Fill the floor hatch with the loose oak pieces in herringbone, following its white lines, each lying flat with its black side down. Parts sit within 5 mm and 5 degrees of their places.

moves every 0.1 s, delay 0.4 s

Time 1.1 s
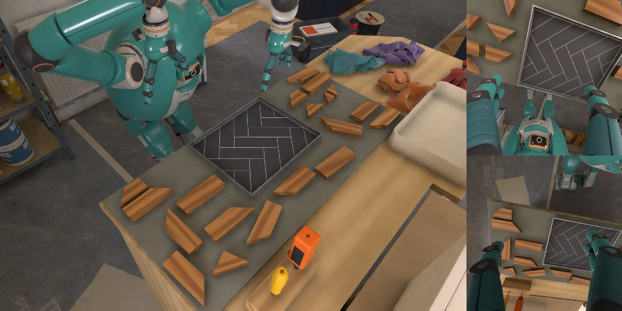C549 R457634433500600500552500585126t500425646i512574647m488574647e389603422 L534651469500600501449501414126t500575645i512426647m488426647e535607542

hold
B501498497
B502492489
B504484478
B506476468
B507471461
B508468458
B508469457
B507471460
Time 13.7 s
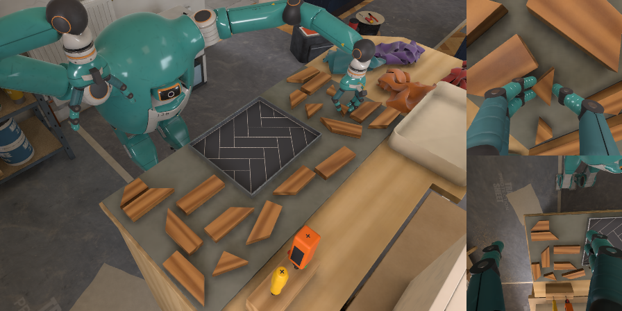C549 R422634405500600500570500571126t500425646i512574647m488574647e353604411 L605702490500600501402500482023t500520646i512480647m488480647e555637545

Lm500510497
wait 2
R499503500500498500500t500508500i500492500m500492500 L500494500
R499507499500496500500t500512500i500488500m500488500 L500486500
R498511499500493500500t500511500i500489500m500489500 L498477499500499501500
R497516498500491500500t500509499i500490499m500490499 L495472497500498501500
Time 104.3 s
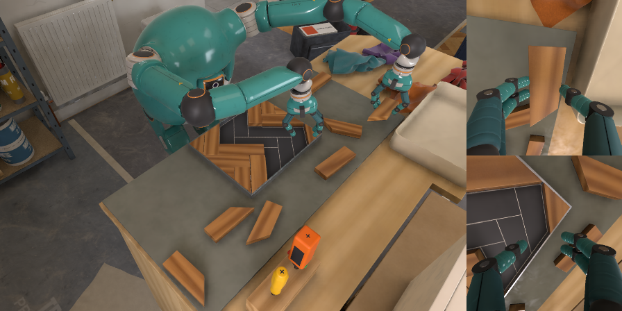C549 R557689441522598498597478489053t500464646i512534647m488534646e479634408 L634689476502600500577498436044t500532645i512471647m488471647e590628538

R465500458501513505500 L452499485498487497500
R465500458501513504500 L452500486498487497500
R466500458501512504500e466499492 L453500486499487497500
R466500458502512504500e468496495 L453499485499487497500
R466500458502512504500 L453500485499487497500
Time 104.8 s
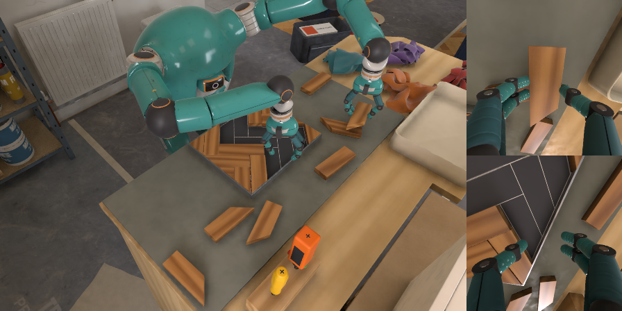C549 R538689418514599496593485467053t500464646i512534647m488534646e459633398 L609689468509600497589491455044t500532645i512471647m488471647e588620542

R465501458502512504500 L453501486499487497500
R465499458502512503500 L453499485499488497500e483486473
R465501458502511503500 L453501486500489498500e480487470
R467503460502510503500 L457503487500490498500
R471506465501508502500 L464507489500492498500
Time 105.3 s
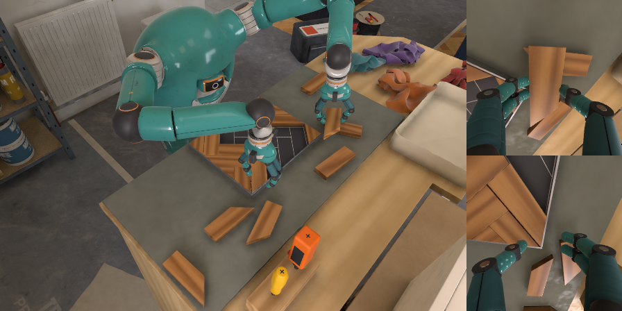C549 R519689395506600497584493446053t500464646i512534647m488534646e441633394 L584690460516599498596483478044t500532645i512471647m488471647e583614534

R479508475501506501500 L475508492500494499500
R487509484500504501500 L484508495500496499500
R495506493500502501500 L492505498
R499502498 L498502499
R500500500
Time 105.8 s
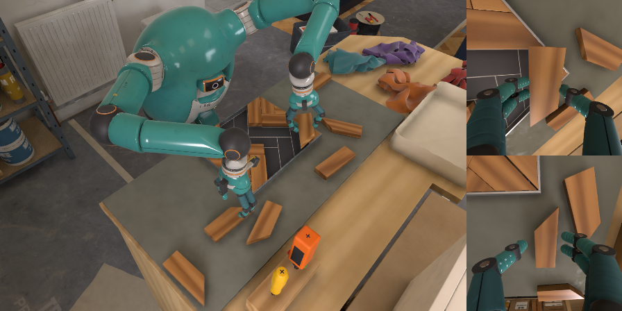C549 R501690373501600500572499430053t500464646i512534647m488534646e429634393 L560691453522597501597478497044t500532645i512471647m488471647e573609519

hold
hold
R500502500 L500505500
R500504500 L500510501
R500508500 L500510501
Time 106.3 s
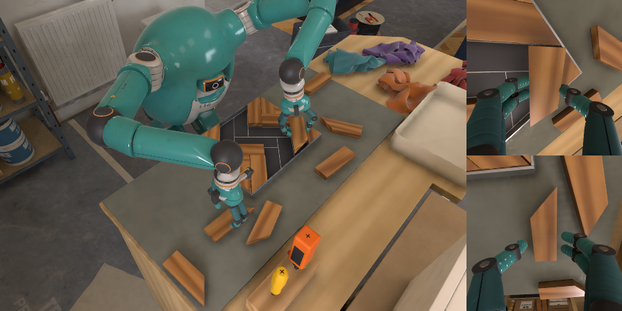C549 R497693369500600501569501428053t500464646i512534647m488534646e427635393 L556693451523597501597477500044t500532645i512471647m488471647e571610515

R500511500 L500508500
R500511500 L500507500
R500510500 L500505500
R500509500 L501504500
R500508500 L502503501
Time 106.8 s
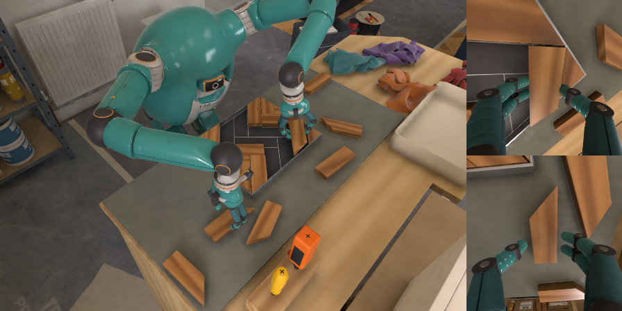C549 R497695369500600500569501428053t500464646i512534647m488534646e427636393 L556696452523597501597477500044t500532645i512471647m488471647e572611514

R500507500 L503502501
R500505500 L503501502
R500503500 L502500501
hold
hold
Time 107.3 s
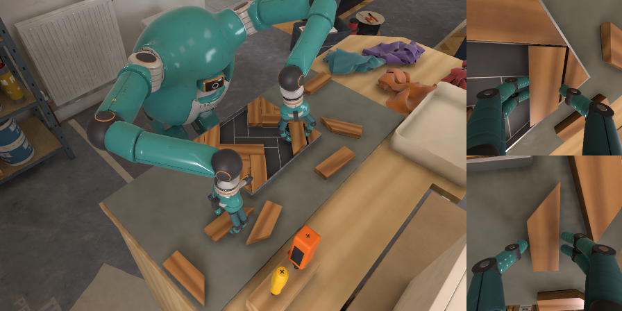C549 R497700369500600500569501428053t500464646i512534647m488534646e427638392 L557699452523597501597477500044t500532645i512471647m488471647e572613513

L500500500
Rt500504500i500496500m500496500 Lt500490498i500509498m500509498
Rt500505500i500495500m500495500 Lt500497499i500503499m500503499
Rt500505500i500495500 Lt500501500i500499500m500499500
Rt500505500i500495500m500495500 Lt500502500i500498500m500498500
Rt500504499i500498499m500498499 Lt500503500i500497500m500497500
Rt500509498i500494499m500494499 Li500497500m500497500
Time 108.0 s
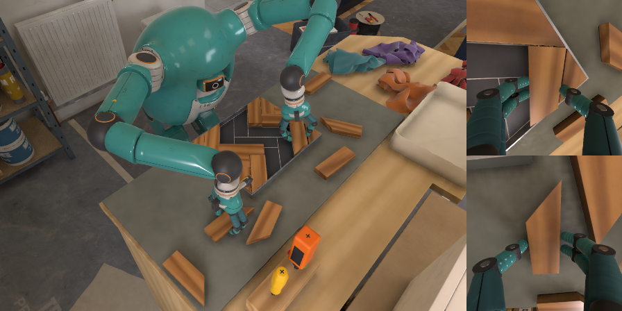C549 R497702369500600500569501428052t500465646i512534647m488534646e427639392 L557699452523597501597477500044t500532645i512471647m488471647e573613514

Rt500513497i500490498m500490498 Lt500501500i500497500m500497500
Rt500513497
Rt500514497i500489498m500489498
L502500500
L504499501
L505499501
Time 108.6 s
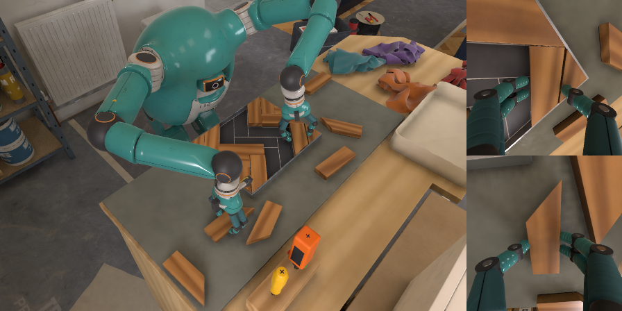C549 R497702369500600500569501428045t500469646i512530647m488530646e427639392 L557699452523597501597477500053t500536645i512466647m488466647e573613514

L504499500
hold
L501500500
hold
hold
R500494500 L499497500
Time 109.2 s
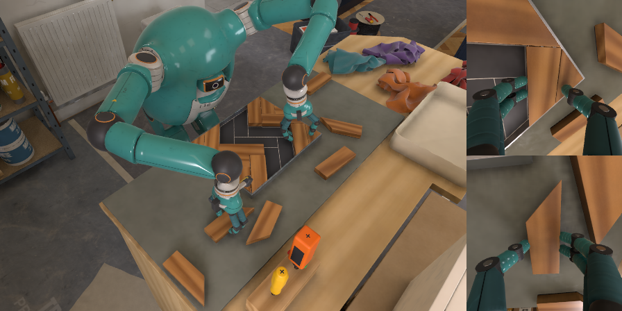C549 R497702369500600500569501428044t500469646i512530647m488530646e427639392 L559699452523597501597477500053t500536645i512465647m488466647e573613515

R500486501 L498493500
R501477502500498500500 L498489500
R500472504500496501500 L498486499
R500476514501495501500e501489502 L499485497500502501500
R500485526502493502500e499491502 L501486496500505501500
R501494538502491502500e497492502 L505489494500507502500
R501498546502489503500e499496501 L508492491500508502500
